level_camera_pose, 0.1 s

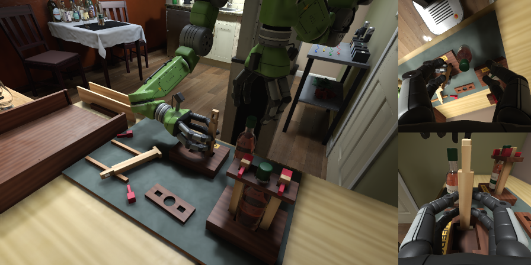R 54 362 468, 85 16 -50, -50 -4 -86, 17, tips 19 -15 147, 18 18 146, -18 17 146, -18 -16 146. L 153 245 447, 0 100 0, 54 0 -84, 77, tips 18 46 146, 18 -46 147, -18 -46 147, -18 46 147. Base. Camera 1281, 4 59 81, 100 -6 0
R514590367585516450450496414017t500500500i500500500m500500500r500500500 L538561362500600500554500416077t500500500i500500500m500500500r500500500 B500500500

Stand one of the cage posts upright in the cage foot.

R515591366585515450450496414002t500515493i500480491m500481493r500519492
